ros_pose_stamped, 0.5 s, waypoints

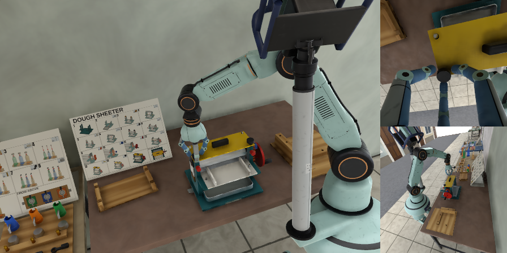R 268 424 226, 1 1 -100, -67 -74 -1, 37, tips 0 -26 146, 23 13 147, -23 14 147. Base. Camera -596 655 978, 80 -21 -57, -31 -95 -10
pose: {position: {x: 0.2682, y: 0.4239, z: 0.2262}, orientation: {x: -0.934, y: 0.357, z: -0.003, w: 0.004}}
gripper: {position: 0.0367}
thumb: {thumb_x: 0.0000, thumb_y: -0.0260, thumb_z: 0.1464}
index: {index_x: 0.0229, index_y: 0.0130, index_z: 0.1465}
middle: {middle_x: -0.0229, middle_y: 0.0136, middle_z: 0.1469}
base: {forward: 0.0000, left: 0.0000, turn_left: 0.000}

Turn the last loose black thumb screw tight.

pose: {position: {x: 0.2681, y: 0.4233, z: 0.2262}, orientation: {x: -0.933, y: 0.359, z: -0.004, w: 0.005}}
gripper: {position: 0.0118}
thumb: {thumb_x: 0.0000, thumb_y: -0.0183, thumb_z: 0.1464}
index: {index_x: 0.0164, index_y: 0.0097, index_z: 0.1466}
middle: {middle_x: -0.0158, middle_y: 0.0087, middle_z: 0.1461}
base: {forward: -0.0005, left: 0.0002, turn_left: 0.000}
